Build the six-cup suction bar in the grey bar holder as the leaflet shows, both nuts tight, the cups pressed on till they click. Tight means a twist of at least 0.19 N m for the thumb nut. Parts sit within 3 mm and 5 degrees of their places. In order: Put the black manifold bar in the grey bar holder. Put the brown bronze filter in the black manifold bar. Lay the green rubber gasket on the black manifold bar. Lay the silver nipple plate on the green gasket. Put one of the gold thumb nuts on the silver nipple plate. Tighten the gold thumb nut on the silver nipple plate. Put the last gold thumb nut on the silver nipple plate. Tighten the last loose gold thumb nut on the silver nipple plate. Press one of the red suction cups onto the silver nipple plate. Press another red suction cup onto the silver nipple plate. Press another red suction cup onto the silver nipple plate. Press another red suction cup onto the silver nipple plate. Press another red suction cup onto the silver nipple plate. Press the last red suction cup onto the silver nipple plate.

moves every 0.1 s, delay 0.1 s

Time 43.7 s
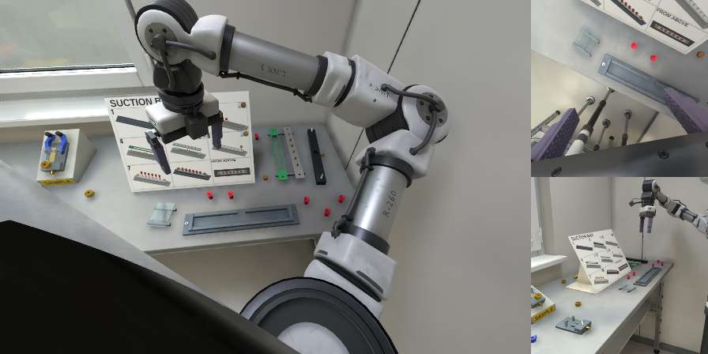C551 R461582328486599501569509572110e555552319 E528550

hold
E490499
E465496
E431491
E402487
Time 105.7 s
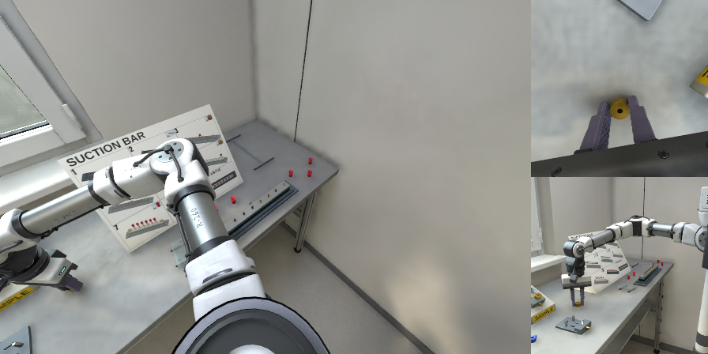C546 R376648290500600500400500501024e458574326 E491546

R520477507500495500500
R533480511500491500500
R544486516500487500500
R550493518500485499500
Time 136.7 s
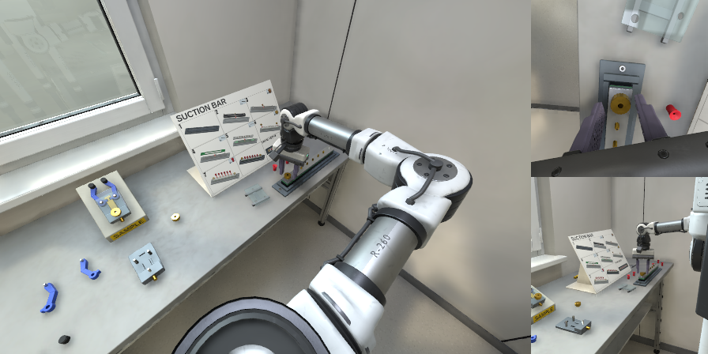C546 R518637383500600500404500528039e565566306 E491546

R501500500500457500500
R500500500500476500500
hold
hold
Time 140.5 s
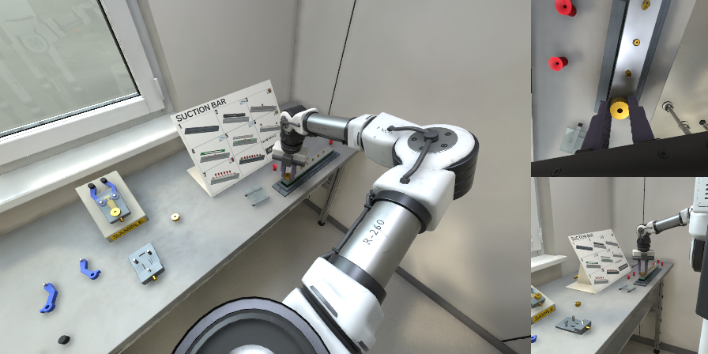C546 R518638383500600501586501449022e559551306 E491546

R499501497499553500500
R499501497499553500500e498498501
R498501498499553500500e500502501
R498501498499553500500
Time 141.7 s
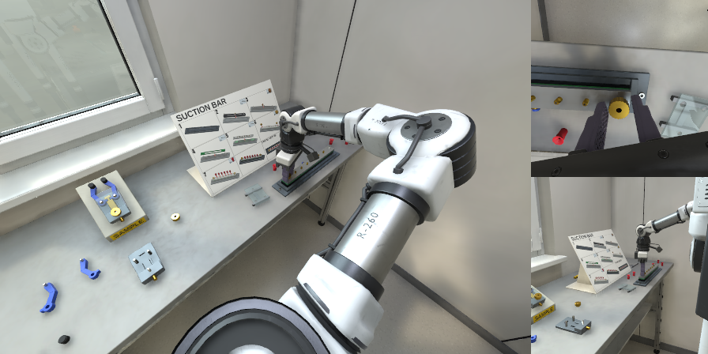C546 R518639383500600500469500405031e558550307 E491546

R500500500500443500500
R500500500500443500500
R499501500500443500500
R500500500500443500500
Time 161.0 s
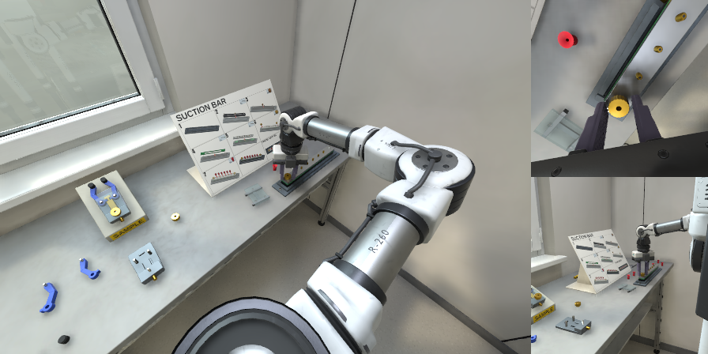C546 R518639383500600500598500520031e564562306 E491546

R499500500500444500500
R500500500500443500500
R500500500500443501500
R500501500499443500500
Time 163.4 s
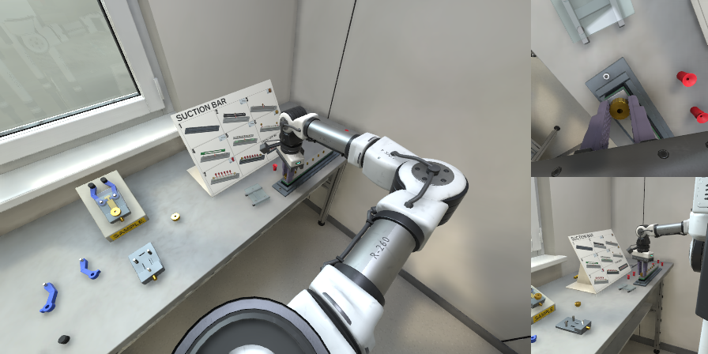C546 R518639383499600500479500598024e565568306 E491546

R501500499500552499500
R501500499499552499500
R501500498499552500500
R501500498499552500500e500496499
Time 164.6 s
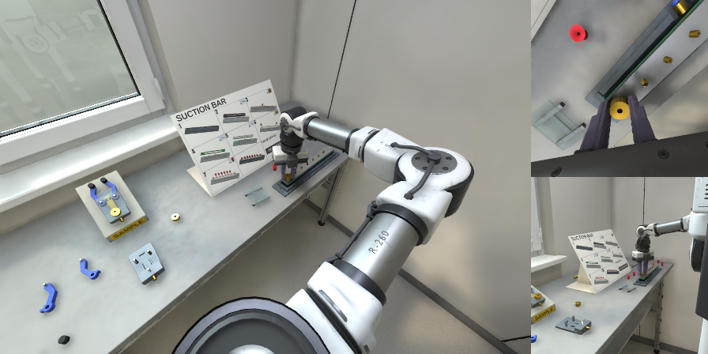C546 R518639383500600501599500516024e564562306 E491546

R500500497499521500500
R500500497499544500500
R499500497499554500500
R499500498499554500500
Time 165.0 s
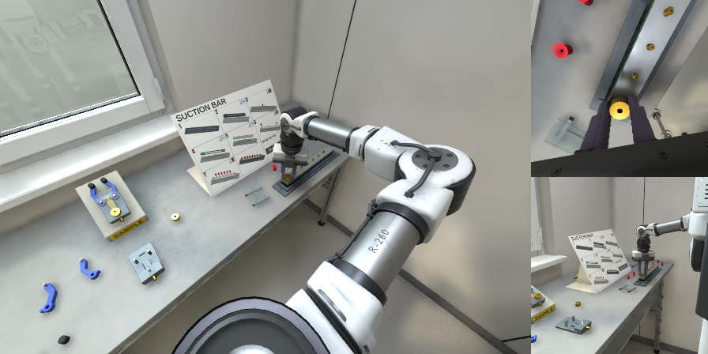C546 R518639383500600501594501466024e563560306 E491546

R499500498499554500500
R499500498499555500500
R499500498499555500500
R499500498499555500500e496492501
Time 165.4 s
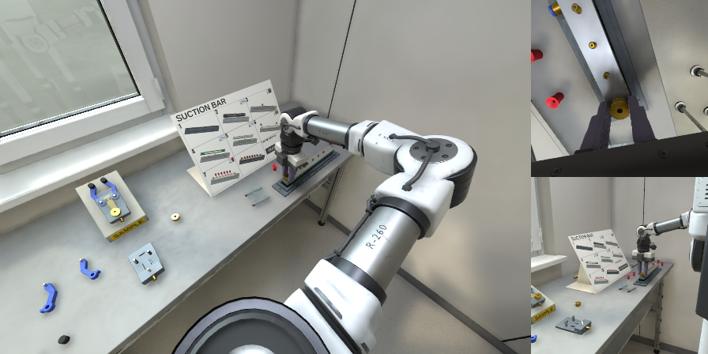C546 R518639383500600501542501409024e561556306 E491546

R499500498499556500500
R500500499499554500500
R500500499500540500500
R500500499500526500500
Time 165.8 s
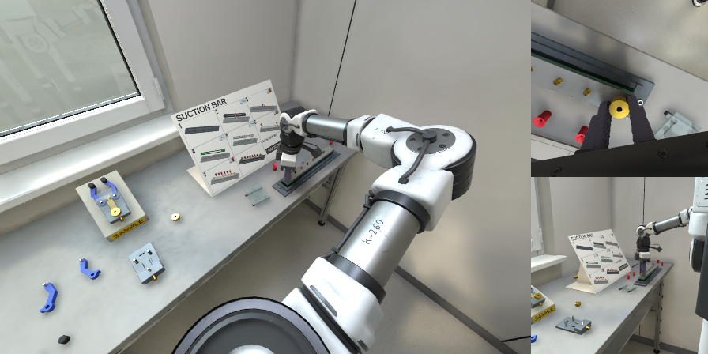C546 R518639383500600501472500404023e559553307 E491546

R500500500500499500500
hold
hold
hold
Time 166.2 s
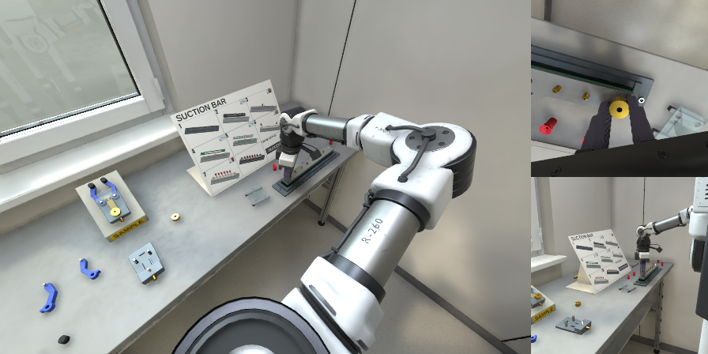C546 R518639383500600501472500404022e559553307 E491546

hold
R500500500500505500500
R500500500500510500500
R500500500500509500500
hold
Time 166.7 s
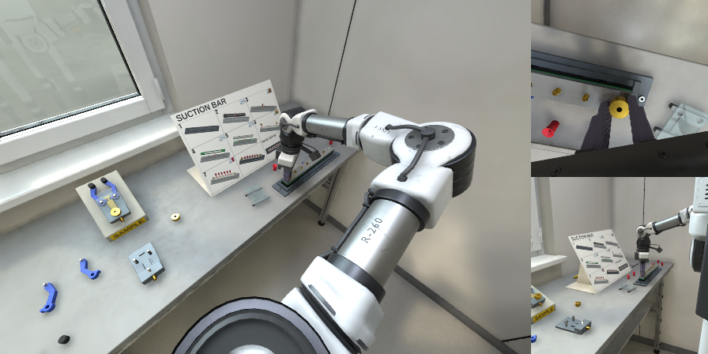C546 R518639383500600501465500406023e559552307 E491546

hold
R500500500500502500515
R500500500500502500511
hold
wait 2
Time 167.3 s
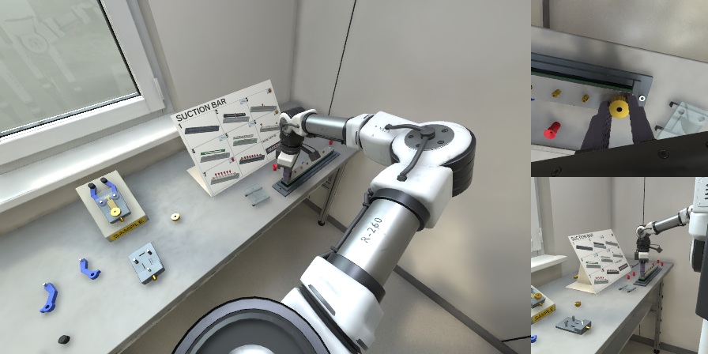C546 R518639383500600500463500407033e559552307 E491546

hold
R500498500500500500500
R500490500500493500500
R500483500500483500500
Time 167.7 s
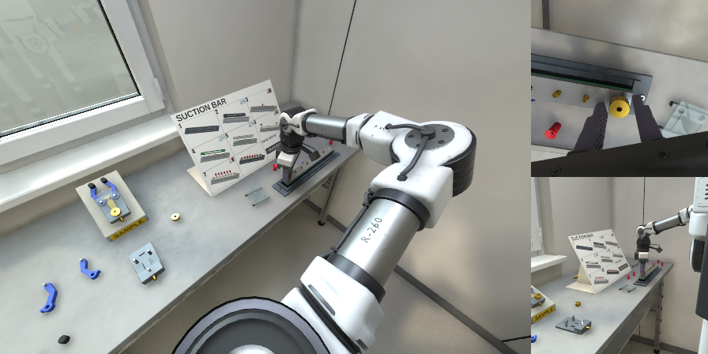C546 R518638383500600500466500406034e559551306 E491546

R500486500500469500500
R500494500500458500500
R500498500500453500500
R500499500500452500500
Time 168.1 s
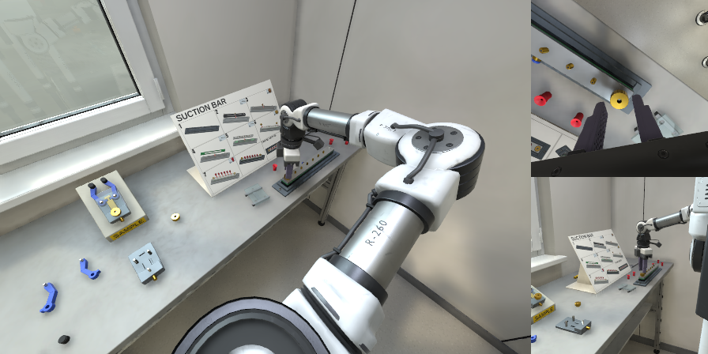C546 R518634383500600500529501404034e561553305 E491546

R500498500500451500500
R500499500500451499500
R500499500500452500500
R500499500500452500500
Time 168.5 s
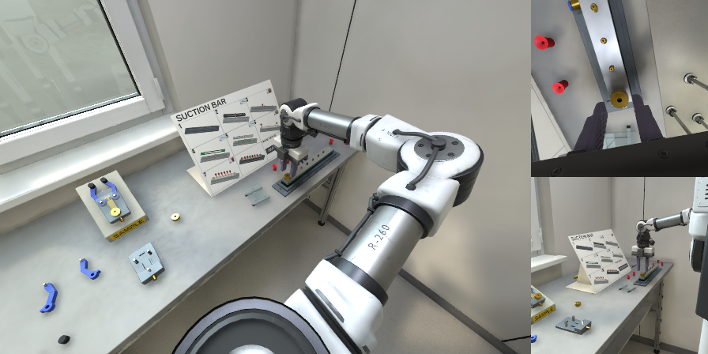C546 R518633383500600500580500440034e562556305 E491546

R500498500501451500500
R499499500500451500500
R500498500500452500500
R499497500500455500508
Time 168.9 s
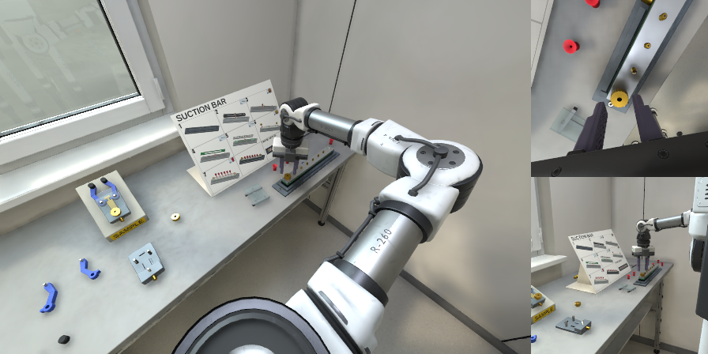C546 R518633383500600500600500507034e563559305 E491546

R498488499501471500500
R494478500502488500500
R485473499504495501500
R475474498505495502500
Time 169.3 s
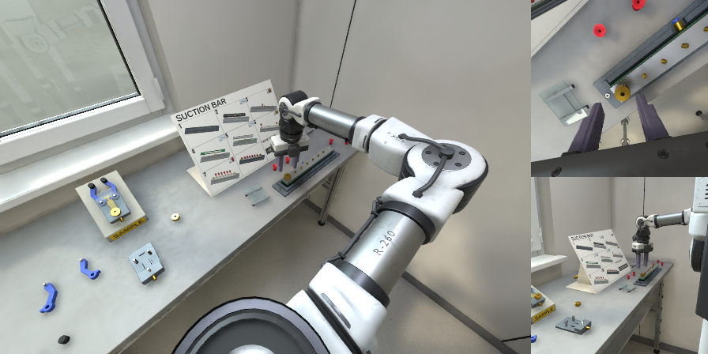C546 R515625383499600504594500534042e564557304 E491546

R470480500507494503500
R468488501507493503500
R472495502506493503500
R476498503505494503500
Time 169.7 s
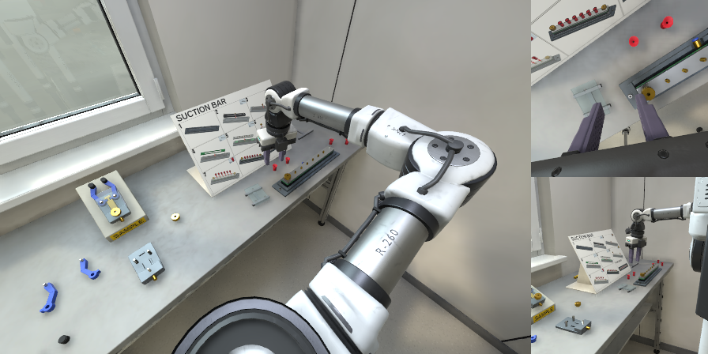C546 R501619383494599513590500544042e562554304 E491546

R482500503504495502500
R487500503503496501500
R493500501502498501500
hold
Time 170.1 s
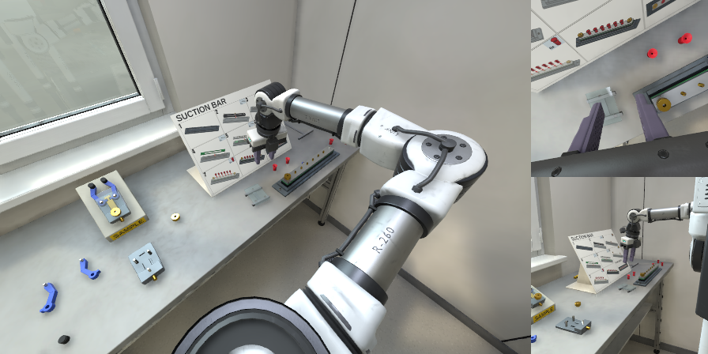C546 R496619383491598517588499548042e562555305 E491546

hold
hold
hold
B502498500
B504494500
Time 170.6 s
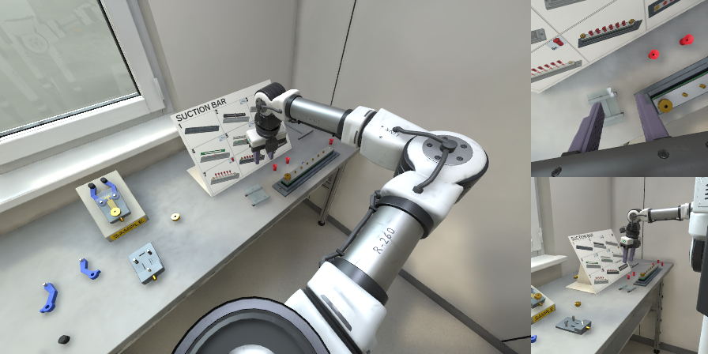C546 R496619383491598517588500548042e562555305 E491546

B507489500
B510484500
B514480500
B517476500
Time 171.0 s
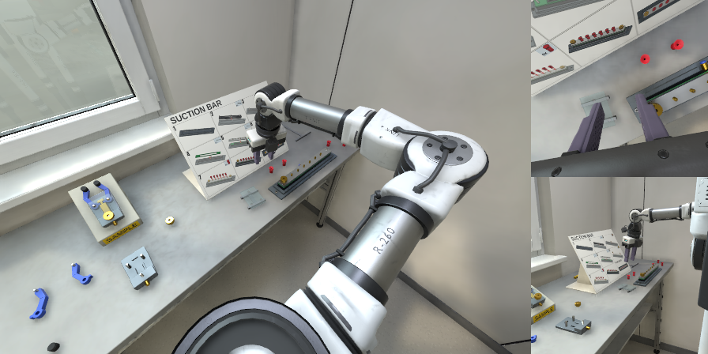C546 R496619383491598517588500548042e562555305 E491546

B519473500
B521469500
B523466500
B525463500
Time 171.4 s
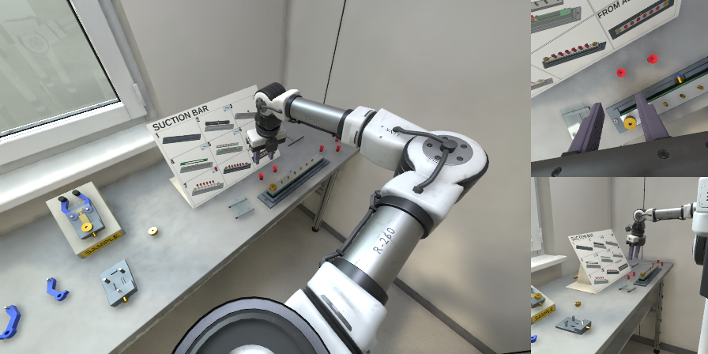C546 R496619383491598517588500548042e560555304 E491546

B527461500
B529459500
B530457500
B530456500
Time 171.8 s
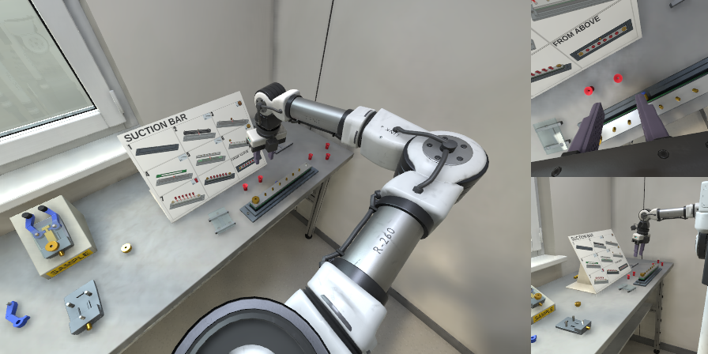C546 R496619383491598517588500548042e562555305 E491546

B530455500
B530455500
B531455500
B530456499
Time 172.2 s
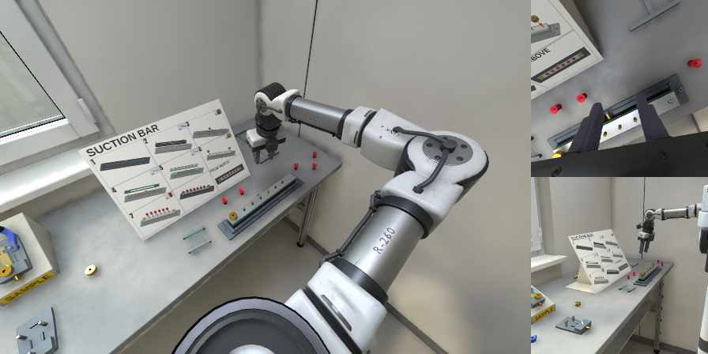C546 R496619383491598517588500548042e562555305 E491546

B529458499
B528460500
B527462500
B525464500
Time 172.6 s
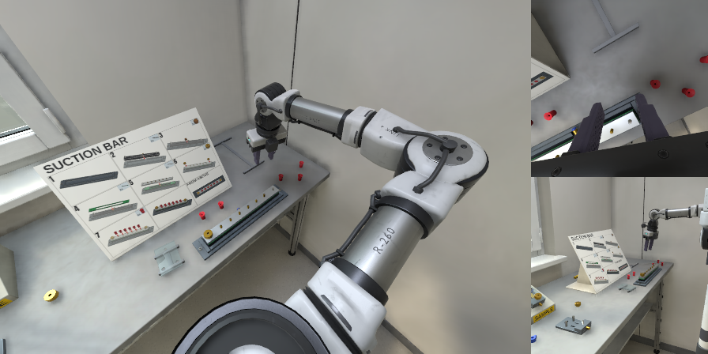C546 R496619383491598517588500548042e560555303 E491546

B522467500
B520470500
B518474500
B515478500
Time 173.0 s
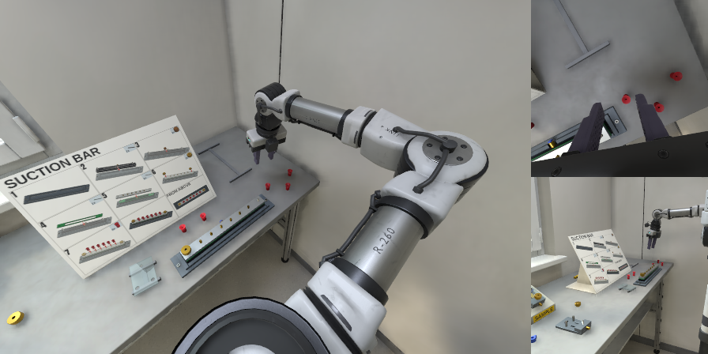C546 R496619383491598517588500548042e562555305 E491546

B512482500
B509486500
B507490500
hold
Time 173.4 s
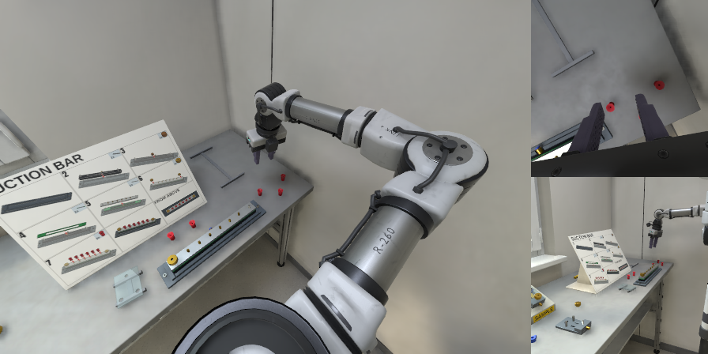C546 R496619383491598517588500548042e562555305 E491546

hold
hold
hold
hold
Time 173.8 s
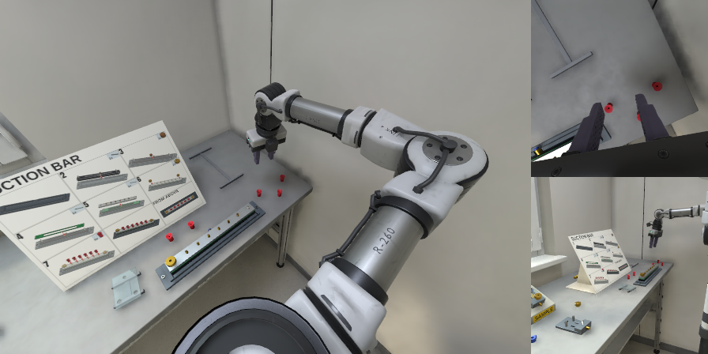C546 R496619383491598517588500548042e562555305 E491546

hold
hold
R488502504503496501500
R476504508505493503500
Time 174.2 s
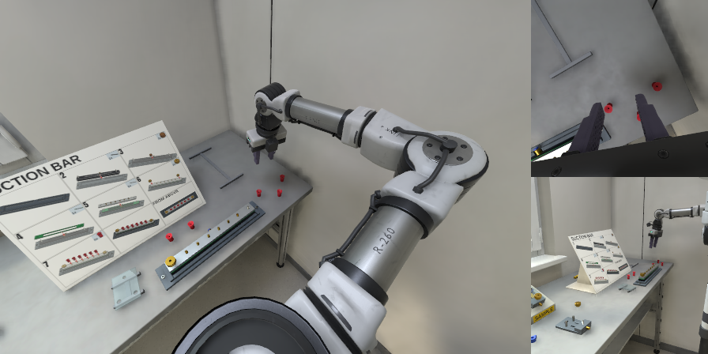C546 R495619384490598518587499550042e561556306 E491546

R466508514507489505500
R462510520508487506500
R462514526508485506500
R463516529508485506500
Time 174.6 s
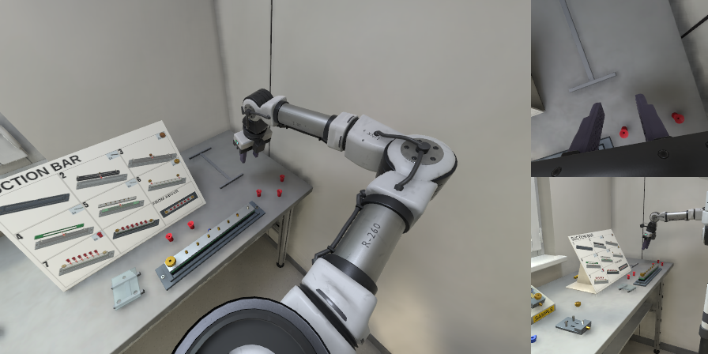C546 R479623392478594525576500565042e557563313 E491546

R464517530507485506500
R465517530507484507500
R465516528507484507500
R465515526506484508500
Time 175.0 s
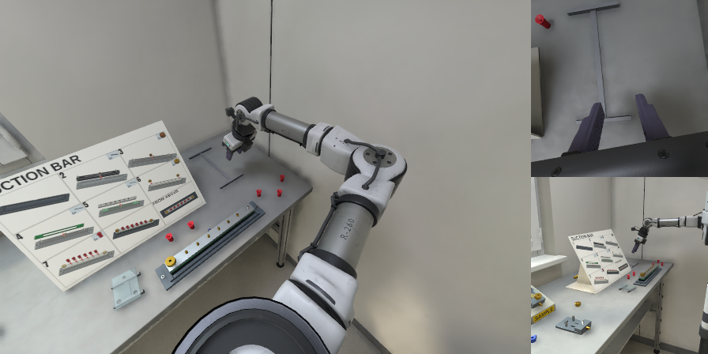C546 R464630403463589527559500580042e548575321 E491546

R463513522506484508500
R461512517505485508500
R458509511505485509500
R455506505505485510500
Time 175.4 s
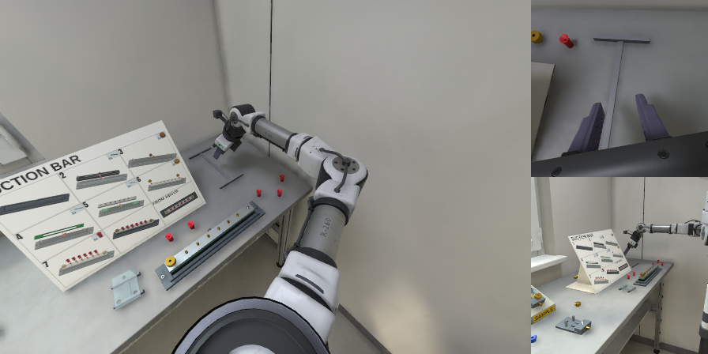C546 R447635410447582522539500592042e537586327 E491546

R453503497504486510500
R450500491503486510500
R449497485503486511500
R450496481503487511500
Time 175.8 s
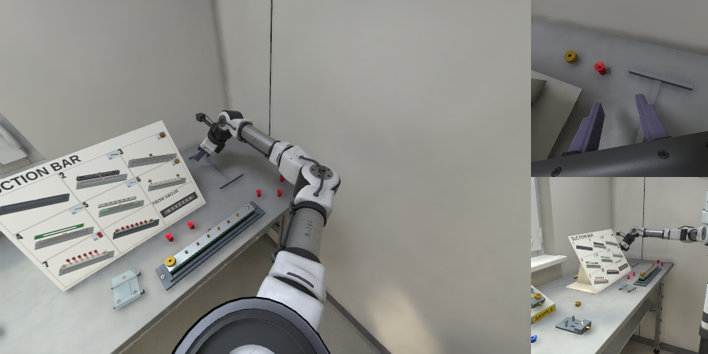C546 R424636406430570512517500599042e526595330 E491546

R454496480502489510500
R459497481501491509500
R467499483501493507500
R473500485500494506500
